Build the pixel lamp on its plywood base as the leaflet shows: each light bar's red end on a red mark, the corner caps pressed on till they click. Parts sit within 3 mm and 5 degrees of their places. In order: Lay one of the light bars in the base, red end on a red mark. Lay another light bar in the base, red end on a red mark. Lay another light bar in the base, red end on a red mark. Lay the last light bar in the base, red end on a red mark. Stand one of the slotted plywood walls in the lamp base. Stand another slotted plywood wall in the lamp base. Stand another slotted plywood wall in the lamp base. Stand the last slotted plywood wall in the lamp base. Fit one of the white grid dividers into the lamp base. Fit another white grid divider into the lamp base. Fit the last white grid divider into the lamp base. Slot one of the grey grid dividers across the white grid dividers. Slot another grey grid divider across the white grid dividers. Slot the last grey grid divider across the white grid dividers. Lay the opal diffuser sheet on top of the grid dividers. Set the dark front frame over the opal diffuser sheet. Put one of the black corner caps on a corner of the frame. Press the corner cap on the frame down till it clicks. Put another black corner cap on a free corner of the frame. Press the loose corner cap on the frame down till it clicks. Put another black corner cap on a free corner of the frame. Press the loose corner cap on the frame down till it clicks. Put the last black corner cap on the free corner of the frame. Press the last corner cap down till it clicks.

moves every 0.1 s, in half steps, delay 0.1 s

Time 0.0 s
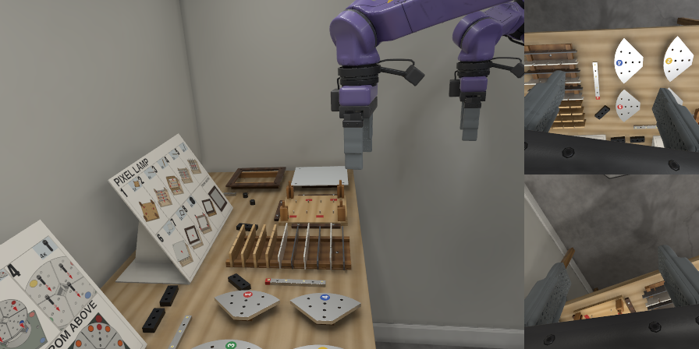C519 R614566474500600500461500408094e674505533 L540558420500600500462500408094e608489373

hold
R497500500
R487502503502502504500
R469504506501506511500
R446508510504512521500
R421508516505518529500e488496493
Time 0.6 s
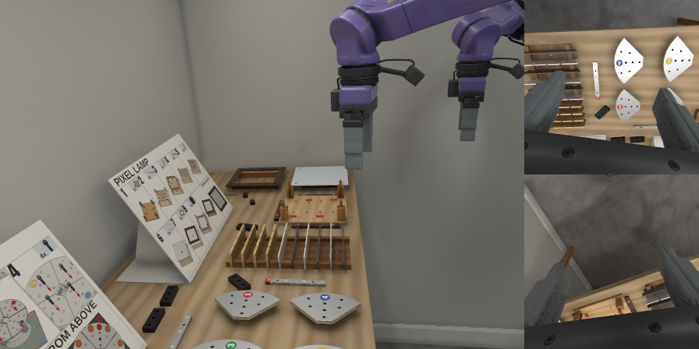C519 R614566474499600500461500408094e673505533 L540558420500600500462500408094e608489373

R398508521505522538500e483492486
R376504526505524548500e480490484
R357500528503526557500e477490481
R340492530500526564500e472492480
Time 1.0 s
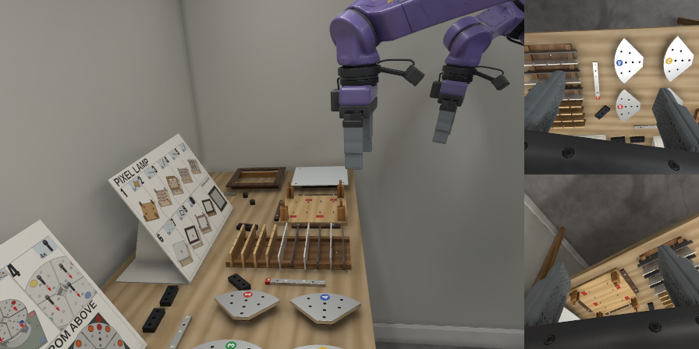C519 R598567477480598504451494413094e670504531 L540558420500600500462500408094e608489373

R330482530498522570500e470492476
R325472523494516575500e467492474
R328462513491508575500e466492472
R336458499485498573500e463492470
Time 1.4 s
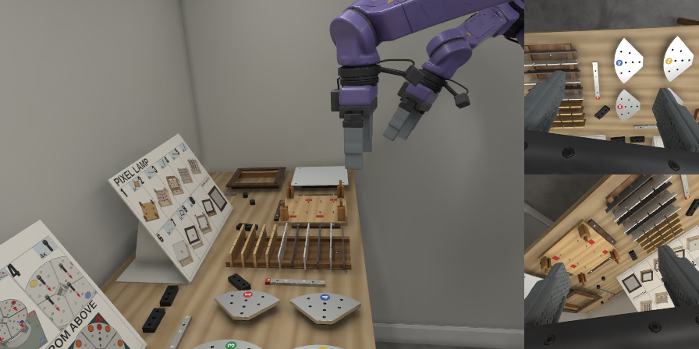C519 R571565482447584509446474420094e665503527 L540558420500600500462500408094e608489373

R350456485483486569500e462492467
R371464468479474561500e464494466
R397476453480462548500e462496464
R425498440479452532500e462498464
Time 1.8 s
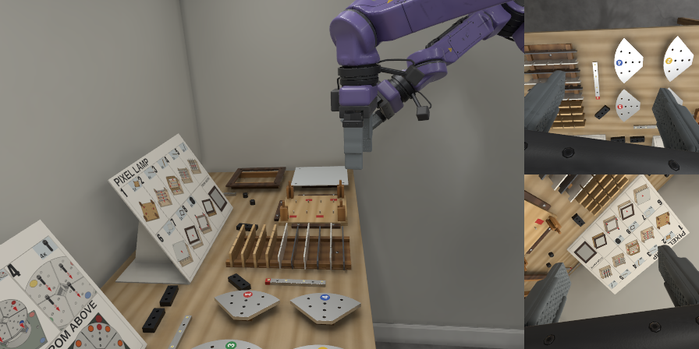C519 R545559481419558500464449422094e659502522 L539558420500600500462500408094e608489373

R453522434484444513500e460500463
R483550435491442495500e460502463
R511576448498442478500e463504463
R535598466506446461500e463504463
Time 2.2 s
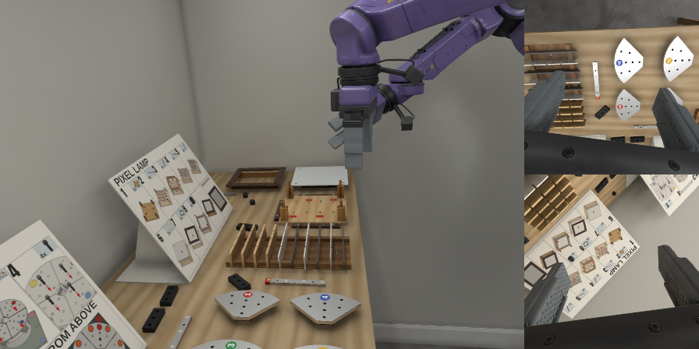C519 R535561470417547471493438422094e652501515 L540558420500600500462500408094e608489373

R553614494514454447500e466506462
R569618522525464438500e467504461
R578616550533474434500e470504461
R582606574540484432500e473504463
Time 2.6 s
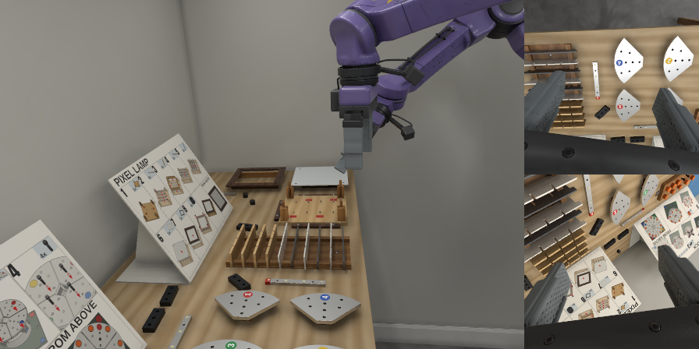C519 R542578467442567454501443418094e647502509 L539558420500600500462500408094e608489373

R581590591544492436500e475506464
R576572603548500441500e478506467
R570552605547504448500e481506469
R559534599546508455500e483504473
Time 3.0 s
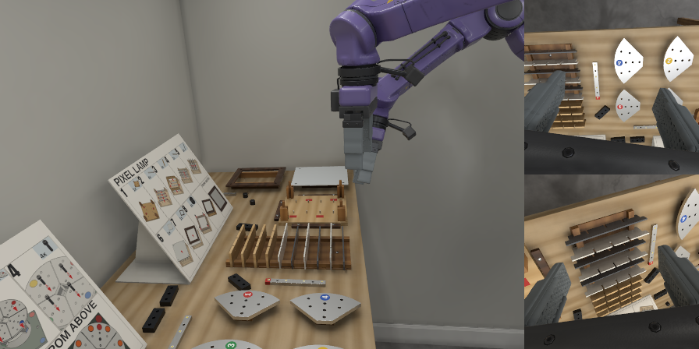C519 R555594481474592469490466407094e643503504 L539558420500600500462500408094e608489373

R548520587540508463500e485504477
R538510571534508474500e488504483
R527504553525506482500e493502487
R516500531516504490500
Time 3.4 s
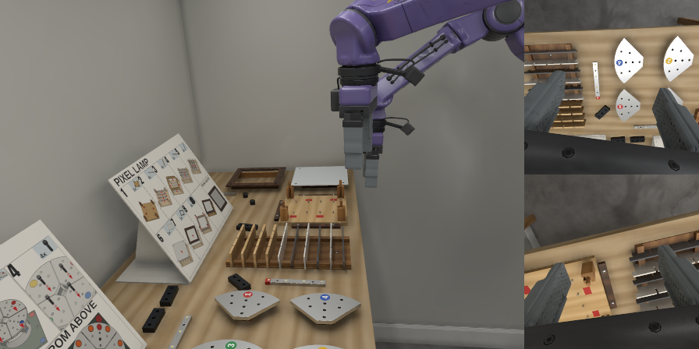C519 R564599496495600493481492402094e640503500 L540558420500600500462500408094e608488373

hold
R502500504503500497500
hold
hold
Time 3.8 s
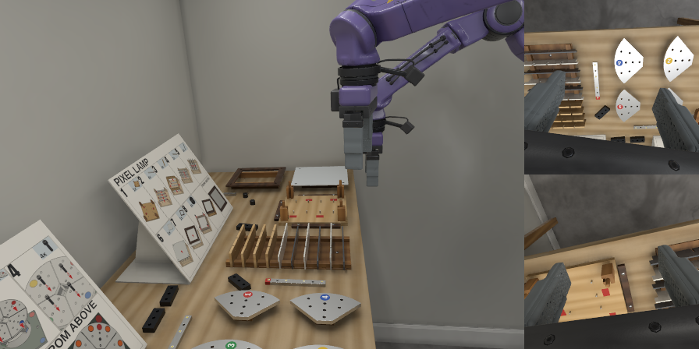C519 R566599500499600500479500402094e640504499 L540558420500600500462500408094e608489373

hold
L513512497500500500460
L525526494500500500460
L547550489500500500460
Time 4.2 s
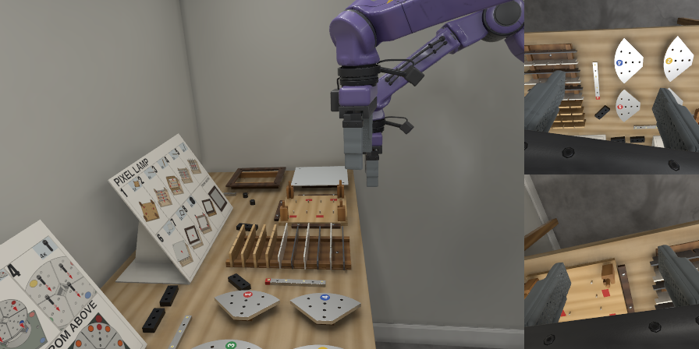C519 R566599500500600500480500402094e640504499 L540558420500600500462500408083e608489373

L561568485500500500474
L575582483
L582590481
L585592481
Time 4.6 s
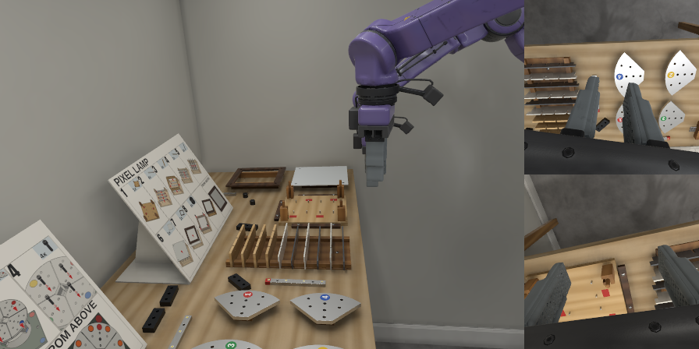C519 R566599500500600500480500402094e639504499 L548568418500600500462500408028e613486371

L586594479
L586594479
L585594481
L582588481
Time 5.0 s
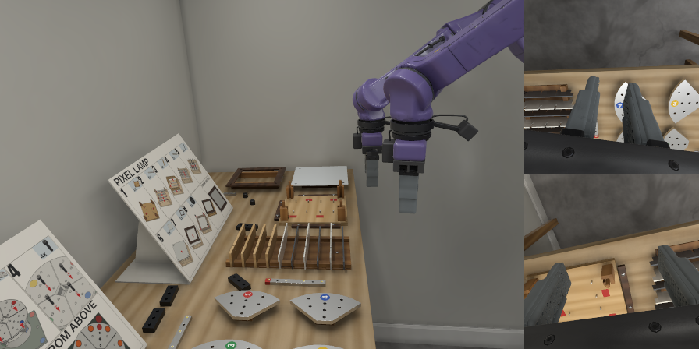C519 R566599500500600500480500402094e639504499 L562584415500600500462500408028e617484370

L577582485
L563566486
L546550491
L526528493
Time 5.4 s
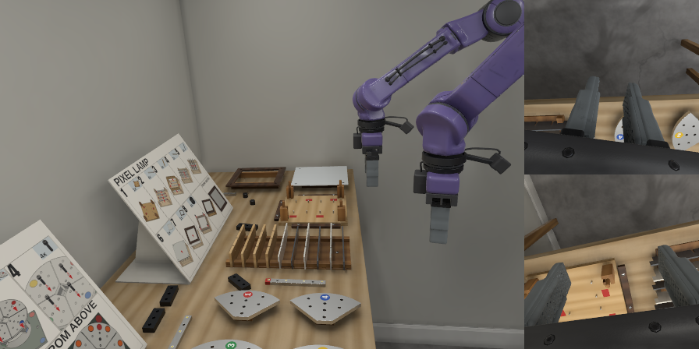C519 R566599500500600500480500402094e640504499 L575598412500600500461500408028e619483372

L513514497
hold
hold
hold
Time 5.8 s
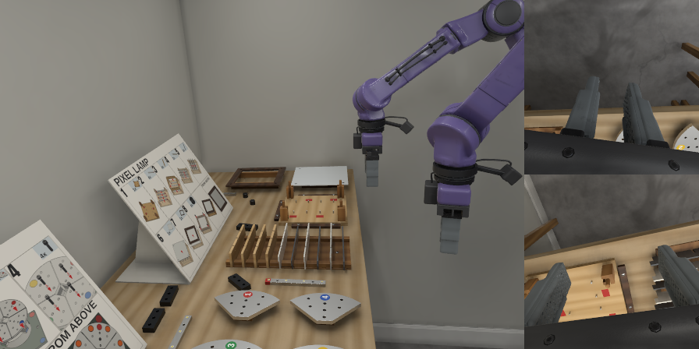C519 R566599500500600500480500402094e640504499 L578601411500600500462500408028e619483373

B501500499
B505500493
B513500481
R500502503 B523499465
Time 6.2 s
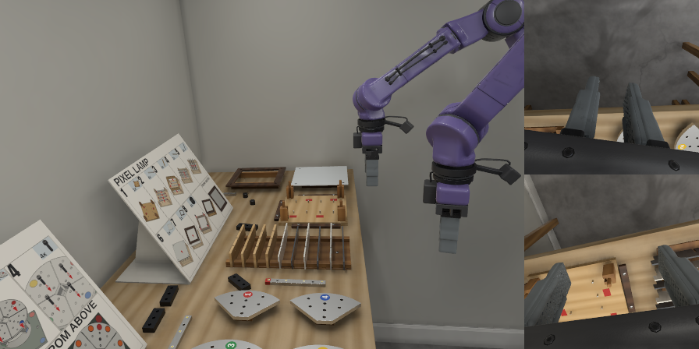C519 R566598501500600500479500402094e639504499 L578601412500600500461500408028e618483374

B533499451
L495502509 B541498440
B548497431
R502500504 B553496422
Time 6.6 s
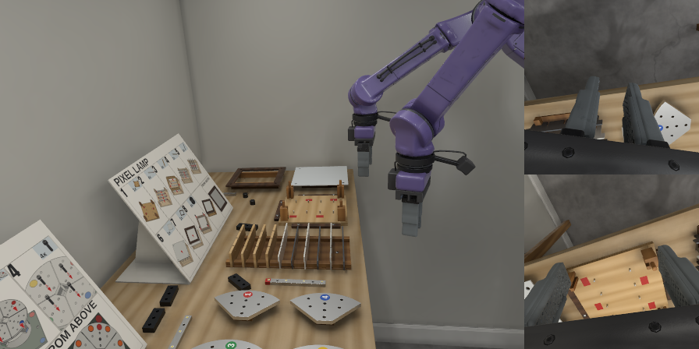C519 R567599523500600500466500406094e639504509 L566601433500600500448500414028e603483387

R503500503500502500500 B556496419
B556496419
B555496421
R502500501 B552496424
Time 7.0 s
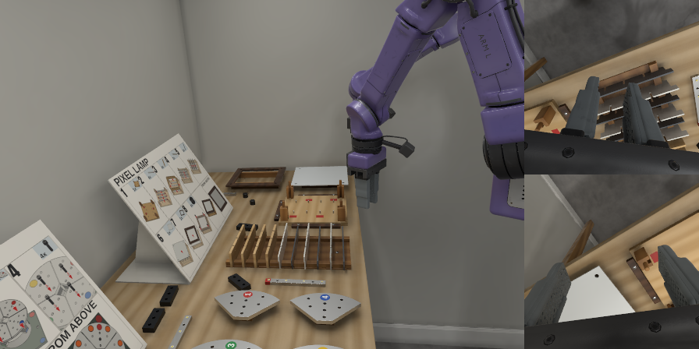C519 R573599553500600500447500415094e642504527 L554601465500600500433500426028e580483415

B547497432
B541497442
L503498497 B533498454
R501496496 B523499467
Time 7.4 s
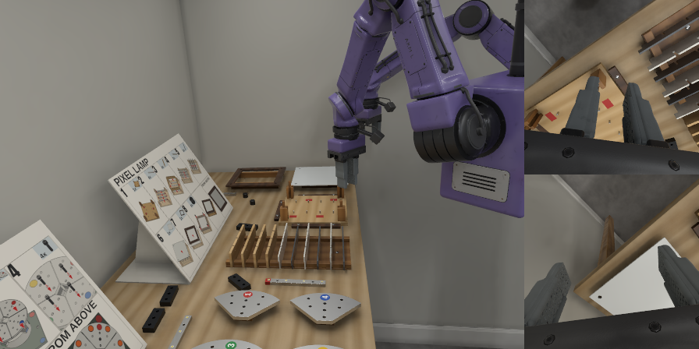C519 R586599584500600500430500428094e647504542 L549601502500600500419500442028e565484445

R499496494 B512499483
L501498493 B507499497
R498494490502498501500 L500498490 B510499510
B521500525
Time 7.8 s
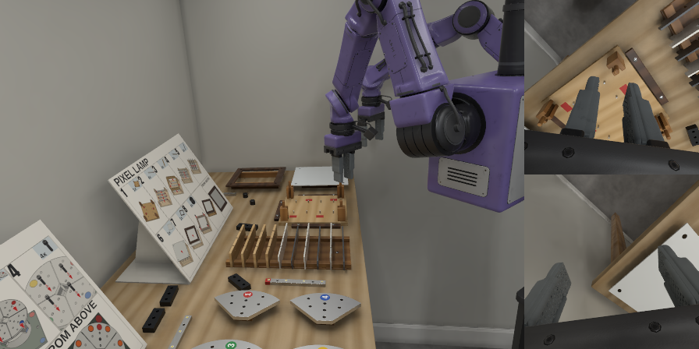C519 R589599590500600500428500431094e649504547 L549601510500600500416500445028e561484455

B533501539
R491508508 L491504508 B545502553
R489508507 B555503563
B562504572
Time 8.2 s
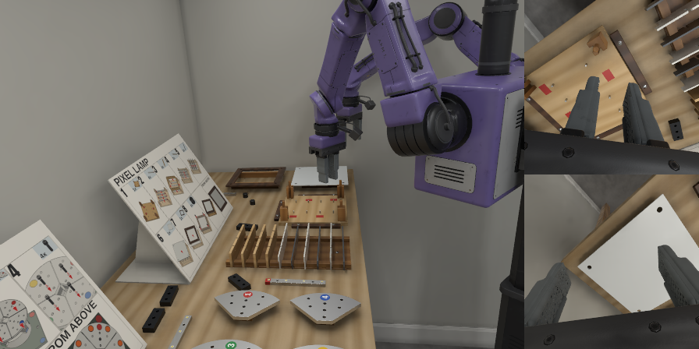C519 R566599595499600500436500423094e634503557 L535601511500600500423500437028e554483457

L497500497 B567504578
L498500496 B571505582
B573506585
R496500499 B572506585
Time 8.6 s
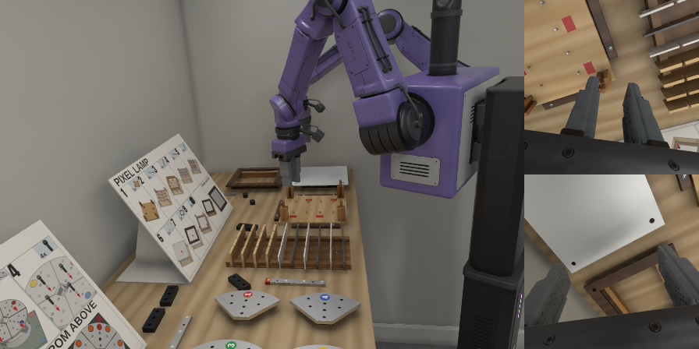C519 R521599597500600500454500411094e597504574 L509601508500600500438500422028e539483460

B569505579
B565505572
B558504566
R504498498 B549503556
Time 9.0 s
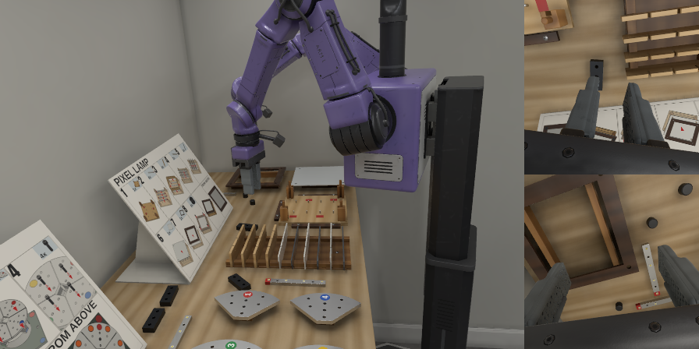C519 R480599591500600500471500404094e554504584 L485601502500600500454500411028e523483460

R506498499 B539502542
B528502530
R509496502 L506498502 B515501517
R507496503
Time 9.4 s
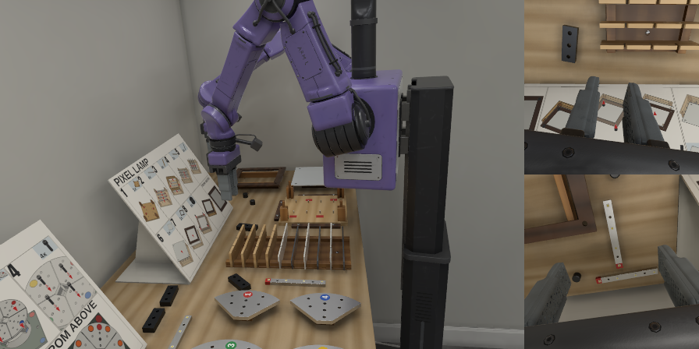C519 R452599582500600500485500401094e528504585 L469601494501600500466500406028e513483458

hold
hold
hold
hold
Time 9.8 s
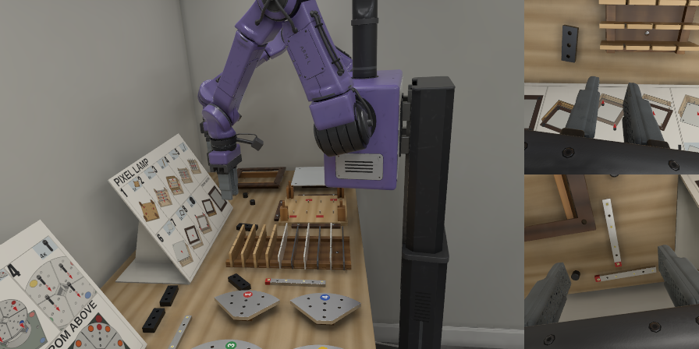C519 R453598582499600500485500401094e526504585 L471601494500600500467500406028e513483458

hold
hold
hold
R499514502500500500460 B500500500
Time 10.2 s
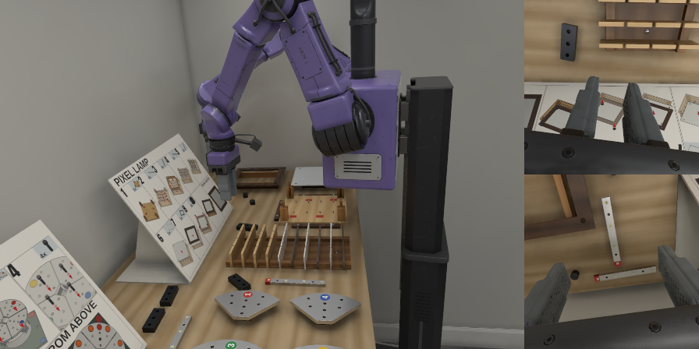C519 R452599582500600500485500401094e526504585 L470601494500600500467500406028e513483458

R492532501500500500460
R485554503500500500460
R480566502500500500462
R482564503
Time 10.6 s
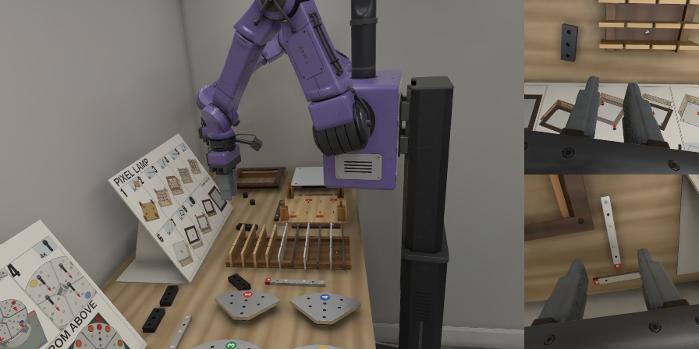C519 R451604582500600500485500401054e524506585 L470601494500600500467500406028e513483458

R487554503
R492532501
hold
hold
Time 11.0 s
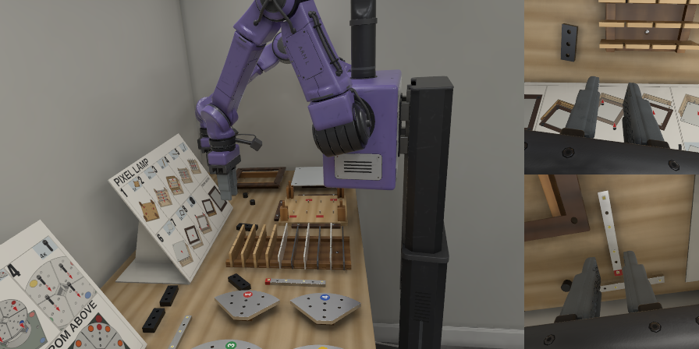C519 R449613583500600500485500401027e520512585 L470601494500600500467500406028e513483458

R500500500500502500500
hold
hold
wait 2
R500516500
